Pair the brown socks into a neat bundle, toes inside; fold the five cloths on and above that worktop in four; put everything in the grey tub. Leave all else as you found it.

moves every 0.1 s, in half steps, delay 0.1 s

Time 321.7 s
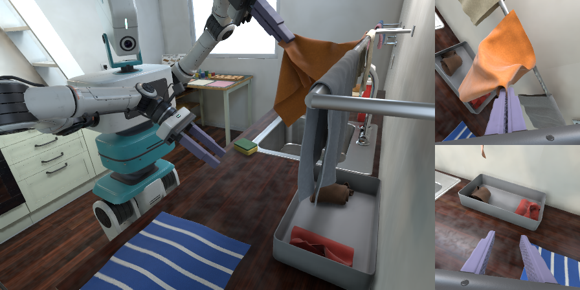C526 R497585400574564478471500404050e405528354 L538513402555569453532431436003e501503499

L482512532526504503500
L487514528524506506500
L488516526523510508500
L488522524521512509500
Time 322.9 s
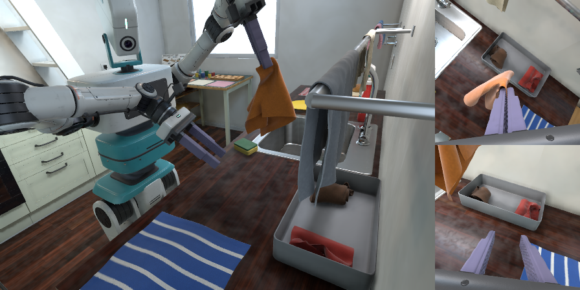C526 R497585400574564478472500404050e405528354 L530530418534592483519475405003e501505495

L497542513515516510500e506508500
L499542511512518513500e508504506
L498544509509518516500e515512508
L500548508507518517500e522524506
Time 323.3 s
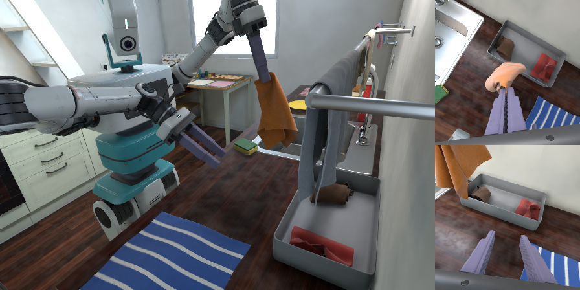C526 R497585400574564478472500404050e405528354 L530539421524596490508488401003e503507495

L502550508507518517500
L502546506506516515500
L501542504506514513500
L501534504505512509500
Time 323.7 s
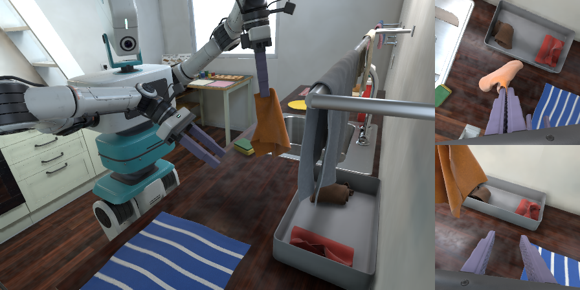C526 R497586400574564478472500404050e405528354 L530550423511599492496493400003e508513495

L501526502502510508500
L500514500501506504500
hold
R498500501
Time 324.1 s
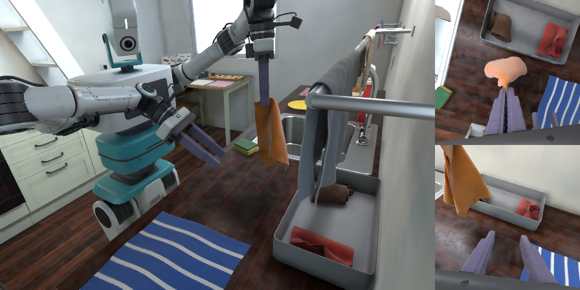C526 R497585400574564478471500404050e405528354 L530556423505600494489495401003e511517495

hold
hold
hold
hold
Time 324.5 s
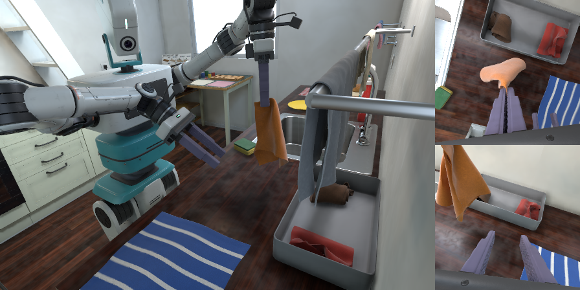C526 R497585400574564478472500404050e405528354 L530556423505600494489495401003e511517495

hold
hold
hold
hold
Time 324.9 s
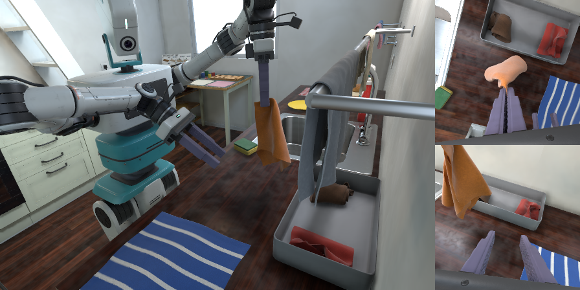C526 R497585400574564478471500404050e405528354 L530556423505600494489495401003e511517495

hold
hold
hold
hold
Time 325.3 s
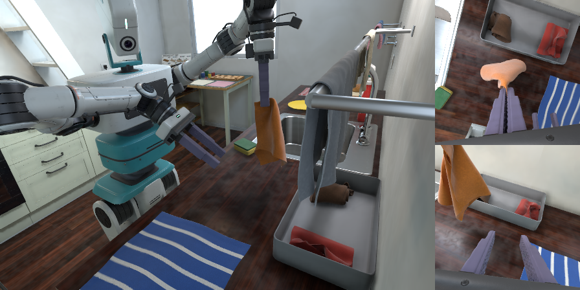C526 R497585400574564478471500404050e405528354 L530556423505600494489495401003e511517495

hold
hold
hold
hold
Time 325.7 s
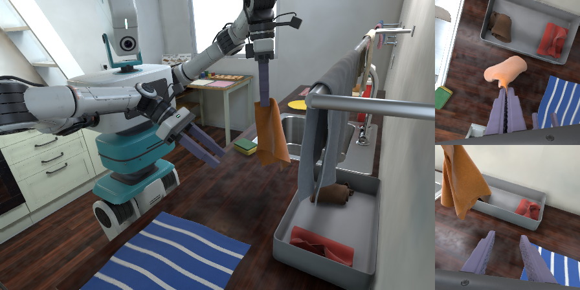C526 R497585400574564478471500404050e405528354 L530556423505600494489495401003e511517495

hold
hold
hold
hold
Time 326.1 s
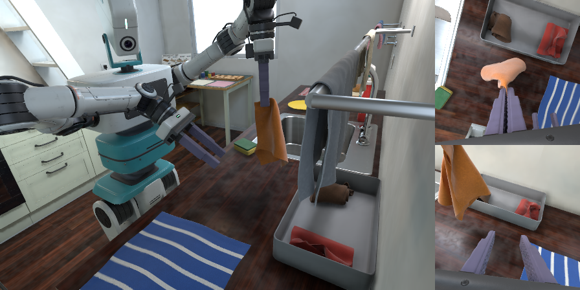C526 R497585400574564478471500404050e405528354 L530556423505600494489495401003e511517495

hold
hold
hold
R505492509499498496500
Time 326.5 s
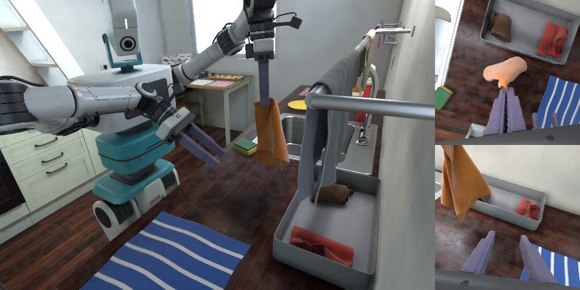C526 R497585400574564478471500404050e405528354 L530556423505600494489495401003e511517495

R512484520498496492500
R519472532497494488500
R522464542496492485500
R525460547497490482500
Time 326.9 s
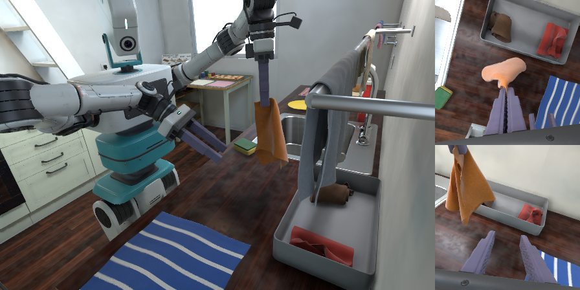C526 R498583403577561479473500404050e408527355 L530556423505600494489495401003e511517495

R525460547497490482500
R525460547497492482500
R525460547497492480500
R525460547495490481500
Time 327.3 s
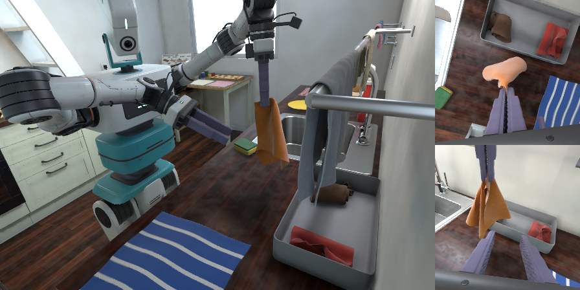C526 R504573415586548483481501402050e415524359 L530556423505600494489495401003e511517495

R522462544495490483500e527486522
R518468535498492486500
R511478526499494490500
R506490513
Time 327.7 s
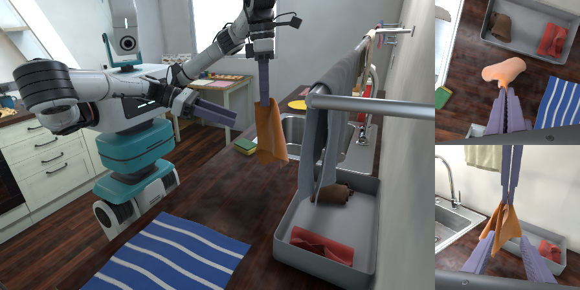C526 R509565424592536488487500401050e421522364 L530556423505600494489495401003e511516495

R501498504499500498500
R500500500
hold
hold
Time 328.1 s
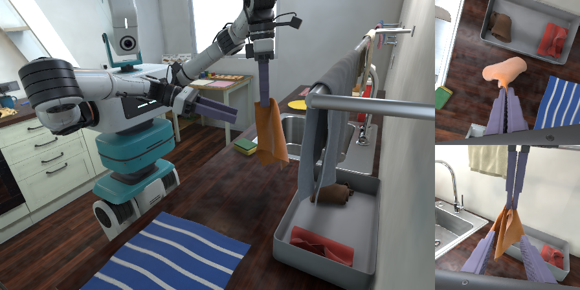C526 R510564426593534489488500401050e422522365 L530556423505600494489495401003e511516495

hold
hold
R501500498
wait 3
R498498499500498500500 L501498502501496504500
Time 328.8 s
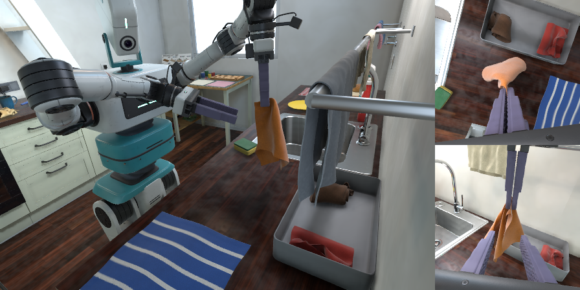C526 R510564426593534489488500401050e422522365 L530556423505600494489495401003e511516495

R497496497500496500503 L503498503500492508500
R496496495501494502500 L503498503499488513500
R496496495499492502504 L505496505500484515500
R496494493501490502500 L505496505500482516500
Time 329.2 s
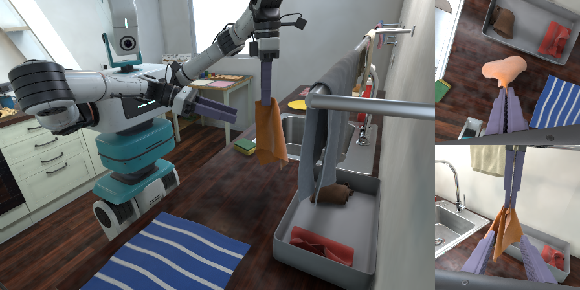C526 R509563425594535492492500400052e419522363 L531555424498600494497494400003e511517494

R495494491501490502500 L505496505500480516500
R495494491501490502500 L504496507501478518500
R496494493500488500504 L504496507501478518500
R498494492498488501500 L504496507501480518500
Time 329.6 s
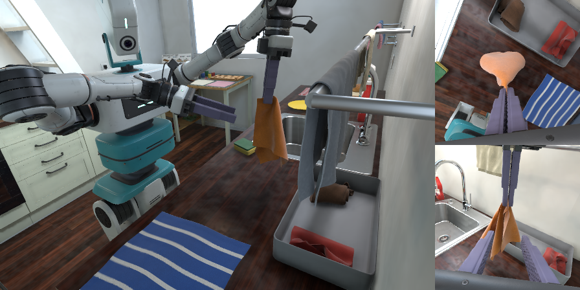C526 R508562423593536500500500400058e412524358 L532554425485599493513495401003e510519491

R497494490499490502500 L502496508501480518500e492502486
R496492493501490502500 L502498508501478518500e489494491
R496492495501490502503 L502496508499478519500e492492494
R498494494501490502500 L502494506497480518500e504498507
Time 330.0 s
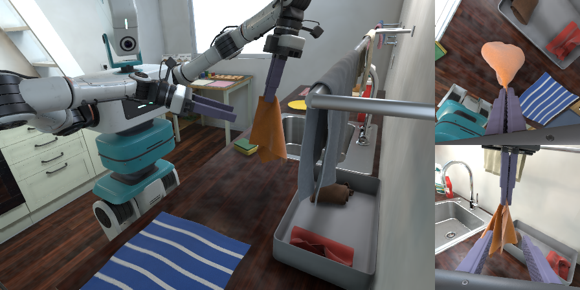C526 R508560421593537507508499400061e404525355 L532554427472596490530498405003e509519488

R498494494501490502500 L502496508493482519500
R498492494501490502500 L502500508491484519500
R498492494500490500503 L502498506489484520500
R496494495498492501500 L501496504487482520500
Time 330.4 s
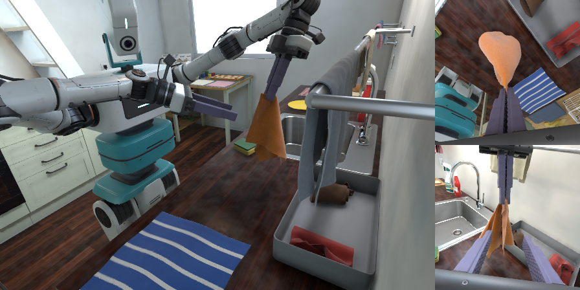C526 R507558420591538515516500401064e398526353 L533553428461590480542498409003e512520493

R498494494499492502500 L502496506487482520500
R501492496501490502500 L502496508487484520500
R498492494501490502503 L502496508486484518500
R496492495501492502500 L502498506486484518500
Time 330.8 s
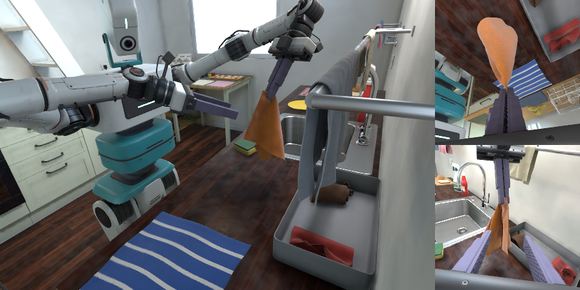C526 R507557419590539521523500403067e394526352 L533552430452580465554497416003e518523504

R499492496500492500500 L502496508487484520500
R501494498498490501500 L502496508487484520500
R501494496499490502500 L504496505489484520500
R499492496501492502500 L504496505488484518500e509516547
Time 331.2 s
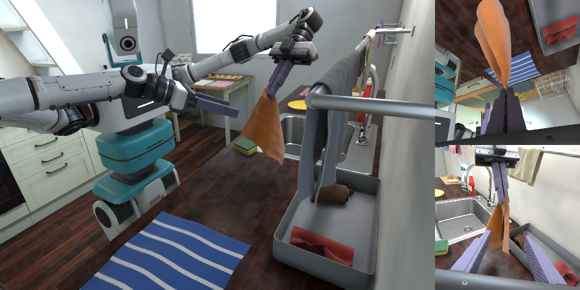C526 R507555418588540527530499405067e390525352 L533551431446569452565497424003e522528516

R499492498500494500503e491490505 L502498506490486515500
R501494498500494500500 L502498506491490513500
R501496498 L503498503494492510500
R499498498 L502500501497496505500
